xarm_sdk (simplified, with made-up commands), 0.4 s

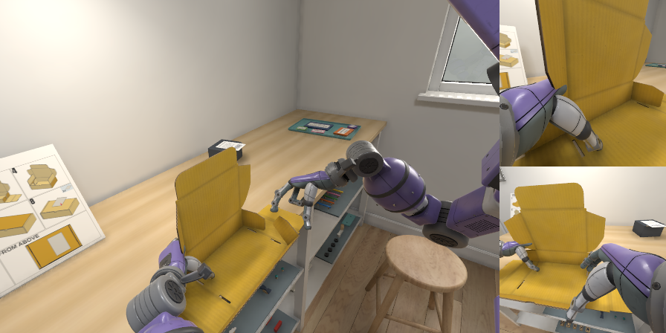R 491 -121 104, 9 59 -81, 100 -7 5, 84, tips 15 -5 124, 24 93 126, 6 96 125, -10 40 67. L 633 74 27, 8 -65 -76, -92 25 -31, 82, tips 22 1 123, 21 -96 125, 4 -96 125, -12 -96 122. Base. Camera 231 350 516, 56 -69 -45, -79 -62 -4
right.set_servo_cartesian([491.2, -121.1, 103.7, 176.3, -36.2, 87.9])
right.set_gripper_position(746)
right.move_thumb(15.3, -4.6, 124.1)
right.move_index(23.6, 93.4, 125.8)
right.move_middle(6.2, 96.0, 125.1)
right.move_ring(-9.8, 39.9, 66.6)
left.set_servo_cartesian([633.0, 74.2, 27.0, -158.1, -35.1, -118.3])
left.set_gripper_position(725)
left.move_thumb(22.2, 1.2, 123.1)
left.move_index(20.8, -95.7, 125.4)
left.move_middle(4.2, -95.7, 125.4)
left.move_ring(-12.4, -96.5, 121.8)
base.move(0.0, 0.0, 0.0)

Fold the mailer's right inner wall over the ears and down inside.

right.set_servo_cartesian([433.9, -164.8, 56.8, 173.1, -64.7, 81.8])
right.set_gripper_position(589)
right.move_thumb(15.4, 7.7, 124.7)
right.move_index(23.6, 85.6, 125.4)
right.move_middle(6.2, 85.5, 124.6)
right.move_ring(-9.7, 39.9, 65.6)
left.set_servo_cartesian([630.5, 71.7, 11.3, -157.5, -34.3, -118.5])
left.set_gripper_position(827)
left.move_thumb(10.6, 13.1, 119.7)
left.move_index(21.0, -96.1, 125.2)
left.move_middle(4.3, -95.5, 125.4)
left.move_ring(-12.4, -96.1, 121.7)
base.move(-0.1, 0.0, 0.0)
